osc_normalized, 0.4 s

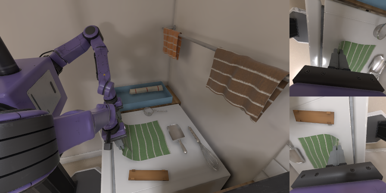R 393 -133 102, 17 1 -99, -99 -1 -17, 3. L 394 64 102, 17 0 -99, 99 0 17, 6. Base. Camera 430 -536 644, 16 81 -57, 98 -22 -2

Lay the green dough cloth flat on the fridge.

[0.112, -0.009, -0.035, -0.002, 0.213, -0.001, 0.94, 0.127, -0.013, -0.036, 0.009, 0.210, 0.000, 0.90, 0.000, 0.000, 0.000]
